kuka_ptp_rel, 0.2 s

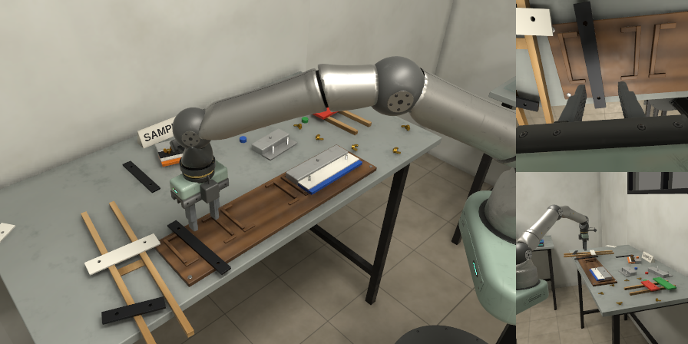R joints -14 57 -7 53 7 71 47, 715 133 98, -2 1 -100, -64 -77 0, 44. Torso joints 535. Camera 481 813 768, 13 -78 -61, -99 -17 0

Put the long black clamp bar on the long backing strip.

PTP_REL {A1 -0.67, A2 1.65, A3 0.05, A4 -3.40, A5 -0.80, A6 1.19, A7 -0.98}
